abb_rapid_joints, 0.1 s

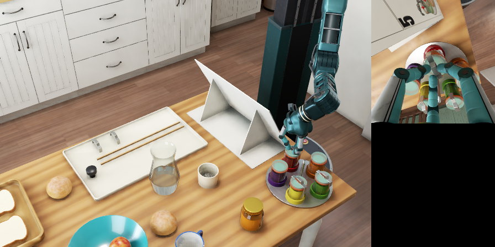R joints 37 40 62 -41 -105 -90, 435 -356 109, 1 0 -100, 72 69 1, 16, tips 0 -14 152, 15 9 152, -14 8 152. Torso joints 678. Base. Camera 1288 -1144 1155, -70 30 -65, 39 92 0
MoveAbsJ [37.2,39.6,62.0,-40.7,-104.6,-90.4], vmax, fine, tool0;
g_MoveTo 15.7;
Set_thumb [0.0,-14.1,152.4];
Set_index [15.5,8.9,152.3];
Set_middle [-14.2,8.2,151.7];
Set_torso [678.0];
Set_base [0.0,0.0,0.0];

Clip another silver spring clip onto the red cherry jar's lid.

MoveAbsJ [37.2,39.5,63.3,-40.9,-105.5,-91.2], vmax, fine, tool0;
g_MoveTo 11.7;
Set_thumb [1.0,-13.6,152.1];
Set_index [11.3,6.9,151.3];
Set_middle [-13.2,9.2,151.7];
